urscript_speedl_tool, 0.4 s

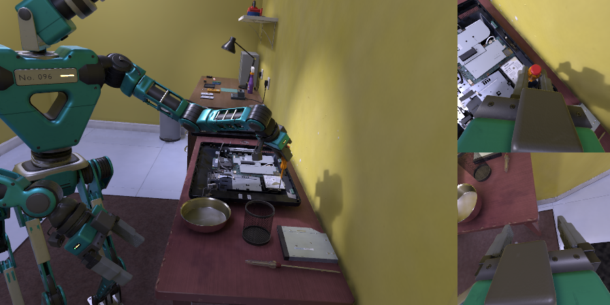R -169 464 504, 74 67 6, 3 6 -100, 94. L 220 382 941, 54 71 46, 65 0 -76, 24. Camera 549, 3 38 92, 100 -8 0

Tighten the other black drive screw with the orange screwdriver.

speedl(in_tool([0.000, 0.000, 0.000, 0.00, 0.00, 0.00]), a=5) # right
rq_move(0) # right
speedl(in_tool([0.001, 0.002, 0.002, 0.24, 0.00, -0.24]), a=5) # left
rq_move(255) # left
